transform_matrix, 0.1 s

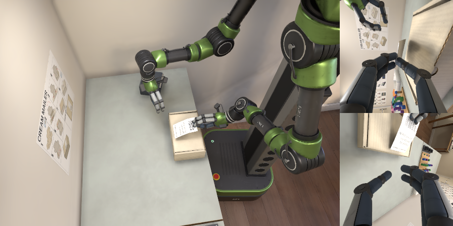R 505 62 183, -30 61 -73, -33 65 68, 19, tips 0 -19 146, 12 18 147, -12 17 146. L 334 120 136, 98 11 -14, -14 -2 -99, 0, tips 0 6 146, 12 -6 146, -12 -7 146. Base. Camera 441 736 1180, 1 -55 -84, -100 0 -1
right matrix: -0.893 -0.331 -0.303 0.505 -0.449 0.654 0.609 0.062 -0.004 0.680 -0.733 0.183; gripper: 0.019; thumb: 0.000 -0.019 0.146; index: 0.012 0.018 0.147; middle: -0.012 0.017 0.146
left matrix: 0.114 -0.136 0.984 0.334 -0.993 -0.020 0.112 0.120 0.004 -0.991 -0.137 0.136; gripper: 0.000; thumb: 0.000 0.006 0.146; index: 0.012 -0.006 0.146; middle: -0.012 -0.007 0.146
base: 0.000 0.000 0.000

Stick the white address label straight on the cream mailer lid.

right matrix: -0.893 -0.331 -0.303 0.505 -0.449 0.653 0.610 0.062 -0.004 0.681 -0.732 0.183; gripper: 0.020; middle: -0.012 0.018 0.146
left matrix: 0.114 -0.158 0.981 0.333 -0.993 -0.021 0.112 0.120 0.003 -0.987 -0.159 0.135; thumb: 0.000 -0.008 0.138; index: 0.012 0.005 0.142; middle: -0.012 0.001 0.143
